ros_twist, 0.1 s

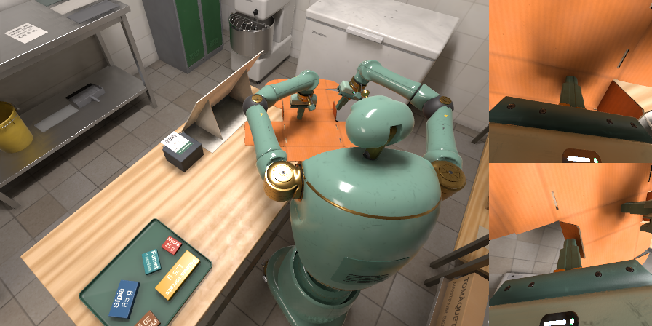R 632 -85 61, 0 32 -95, 2 95 32, 0. L 617 91 15, 1 0 -100, 2 100 0, 0. Base. Camera -305 355 911, 59 0 -81, 0 -100 0

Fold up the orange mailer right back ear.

right_twist: {linear: {x: -0.001, y: 0.111, z: -0.063}, angular: {x: -0.58, y: 0.01, z: 0.00}}
right_gripper: {position: 0.000}
left_twist: {linear: {x: 0.000, y: 0.000, z: 0.000}, angular: {x: 0.00, y: 0.00, z: 0.00}}
left_gripper: {position: 0.000}
cmd_vel: {linear: {x: 0.000, y: 0.000}, angular: {z: 0.00}}
